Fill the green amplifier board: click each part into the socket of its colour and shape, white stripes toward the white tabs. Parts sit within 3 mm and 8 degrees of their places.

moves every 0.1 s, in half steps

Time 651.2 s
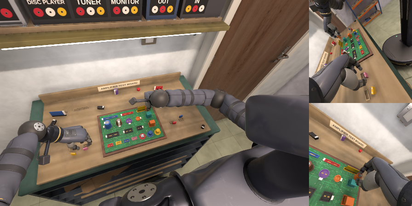C552 R509656366500600500485500599004t515534624i516562625m507545563r490543556l478542551e590623362 L439667315500600500409500458016t515475624i515432625m507457574r490460566l478461559e429603233

R464502479500538500500e432460489
R465506480500536500500e434462485
R465512480500536500500t502510497i501489496e437466479
R468524483500532500500e446476477
R475532485500526500500e454486477
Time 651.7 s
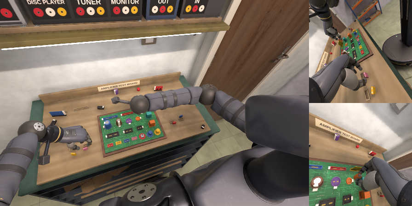C552 R500659361500600500519500598004t516534624i515561625m507545563r490543556l478542551e573614357 L439667315500600500409500458016t515475624i515432625m506457574r490460566l478461559e429603233

R485534492500516500500e472490485
R494530497e486490494
R500520500500502500500e500494500
R501510499 L503500500
R500502500
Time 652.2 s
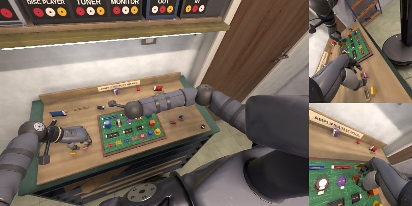C552 R498666360500600500527500596004t516534624i515561625m507545563r490543556l478542551e569612355 L439667315500600500409500458016t515475624i515432625m506457574r490460566l478461559e429603233

hold
hold
hold
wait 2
R504502499500500503500 L501514501
R507504499 L503528503
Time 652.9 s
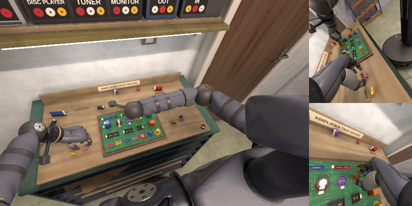C552 R498666360499600500526500596004t516534624i515561625m507545563r490543556l478542551e569613355 L439668315500600500409500458016t515475624i515432625m506457574r490460566l478461559e429603233

R507504499500498503500t500510498 L504530502
R507504499500498503500 L501520501
R507510499500500503500 L500510500
R503514497
R500510500
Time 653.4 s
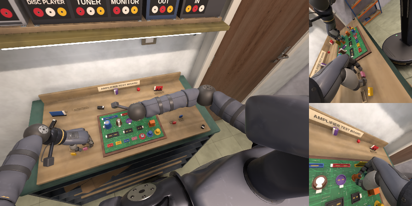C552 R499668359497600500526501597004t516533625i516561625m507545563r490543556l478542551e572614356 L440673316500600500409500458016t515475624i515432625m506457574r490460566l478461559e429605234

hold
hold
R500502500t500508498i501492498 Lt500495500i500504500
Rt500503499i500497499 L500502500i500505500
Rt500499500i500501500 Lt500495500i500505500
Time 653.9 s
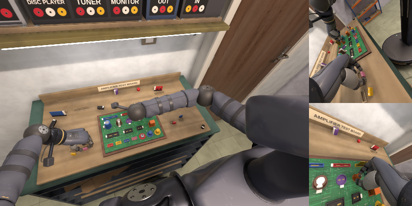C552 R499669360497600500526501597005t515533625i515561625m507545563r490543556l478542551e572614356 L440673316500600500409500458011t515472624i516435626m507457574r490460566l478461559e429605234

Rt500498500i500502500 Lt500496500i500505500
R500500500t500497500i500503500 Lt500496500i500505500
R500494500t500497500i500503500 Lt500496500
R500478500t500497500m500500501 Lt500496498i500505498
R500464503t500497500i499500500m500499505r500499502l500499501 Lt501490497i502510497m500500497r500500497l501500498
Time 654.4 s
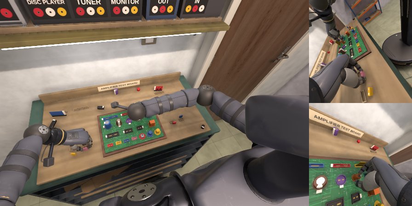C552 R499667360497600500526501597011t515529625i515565625m507545563r490543556l478542551e571614356 L440674316500600500409500458006t515469625i515438626m507457574r490460566l478461559e429605234

R502472520500500497500m500499506r500498506l501498505 Lt501486495i502514495
R504490534500502494500i500500501m500499507r500499504l500498504 Lm500500497r500500497l501499497
R502504528r500497504l501499506 Lt501485496i502514495m500500497r500500497
R501510513m499501504r500499505 Lt501486496m500500497l501500498
R501522501m499500502l501499504 Lm500500497r500500497l500500498
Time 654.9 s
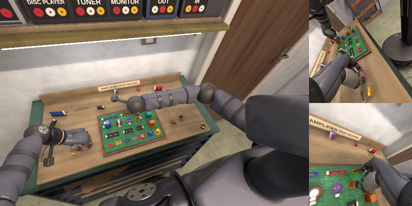C552 R499664365500600500526500596012t515527625i515566626m507543571r490540563l479539557e572612357 L440674316500600500409500458005t515468624i515439625m507456569r490460562l479460556e429605234

R501536499m500500502r500501503l500500502e499512496
R503544500m500500502l500500501 Lm500500497r500499497l500500498
R504552504r500500501
R504552507 Lm500500497r500499498l500499498
R503548509t500495502
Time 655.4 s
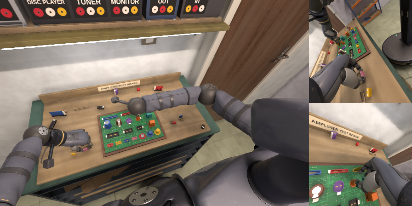C552 R499665364497600500526501597008t515531623i515566626m506543574r490540566l478539559e572612357 L440673315500600500409500458005t515468624i515439625m507456565r490459558l479460553e429605234

R504524510 Lm500499498r500499498l500499498
R505500509t501494502
R503486506t500494502
R501478501503500497500 Lr499498499l500499500
R502480496t500501500
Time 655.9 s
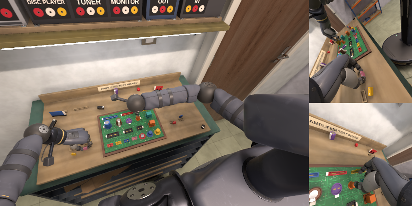C552 R499662365499600499526501596015t515524625i515566626m506543574r490540566l478539559e572611358 L440674316500600500409500458006t515468624i515440625m507455563r490458556l478458551e429605234

Rt500503499 L501498499
hold
hold
hold
hold
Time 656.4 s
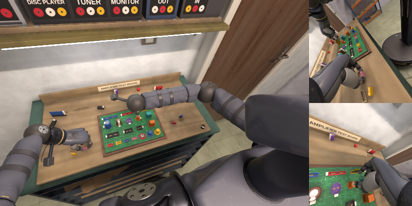C552 R500661365500600500526500596012t515527624i515566626m506543574r490540566l478539559e572610358 L440674316500600500409500458006t515468624i515440625m507455563r489457556l478458551e429605234

R508486514500498500500t500504500i500496499 L504478499
R517474533501494499500 L513456502
R532474561503488500500t500499500i500498499e546470531 L545450513500502500500
R545482581503486500500t500503499i501495499r500500499 L580458521500504500500e497496508
R552490594504484499500t500502500i500499500r500500501 L601474526500504500500
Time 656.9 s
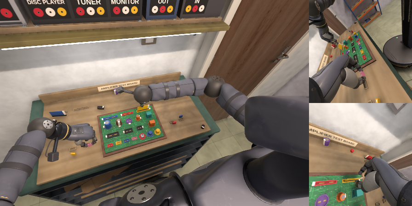C552 R506656377500600502519498598008t515530624i516562625m506543574r490540566l478539559e581605363 L449664318500600500409500459006t515468624i515440625m507455563r489457556l478458551e428603234

R552494597504482499500t500504499i500497499r500500499 L605486528500504500500
R550498595506482500500t501509498i501493498m500500497r500500497l501500497 L607496527500506500500
R550500595506482500500t499500501i499502501m500500501r500500501l501500500 L608498528501506499500
R550504595504484502500t500501500i500500501m500500501r500500501e569490515 L608502528
R550506595504484502500t499495501i499505501r500500502l500500502 L605506528500504500500
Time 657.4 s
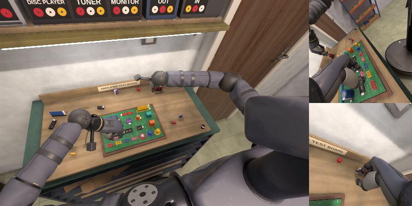C552 R519656403500600506503494600002t515535624i516560625m506543574r490540566l479539559e600603370 L478663326500600500407500463006t515468624i515440625m507455563r489457556l478458551e429613246

R544510582506484500500 L594508525500504500500
R537516566503488500500 L577512518501504499500
R523520542503492500500i500501501 L549518512
R511522520 L524522505
R503518506 L508518500499500499500
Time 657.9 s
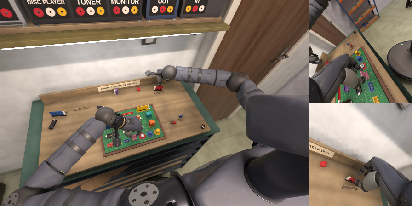C552 R528661419499600508493492599006t515532624i516562626m506544574r490540566l479539560e608604371 L496667330500600500406500466006t515468624i515440625m507455563r489457556l478458551e432622257

R500508500 L503510500
hold
hold
R500500500
hold
hold
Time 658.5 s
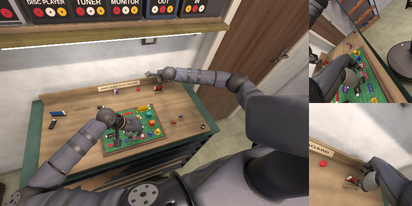C552 R527662419499600509493491599006t515532624i516562626m506543574r490540566l479539560e608605370 L496668330500600500406500466006t515468624i515440625m507455563r489457556l478458551e432623258

R504520499 L499504499
R507540499 L499508499500498500500
R506538500 L499512499
R501522501e499504499 L500512500
R500510500 L500508500
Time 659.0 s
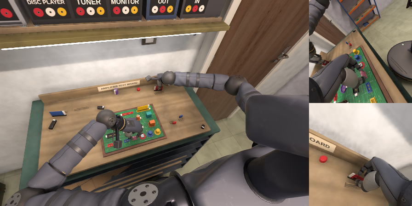C552 R528669419499600509493491599006t515532624i516562626m506543574r490540566l479539560e608608370 L496670330500600500406500465006t515468624i515439625m507455563r489457556l478458551e432623257

hold
hold
hold
R500502500t500504501i500494500 Lt501493498i501507498
Lt500499500i500500501
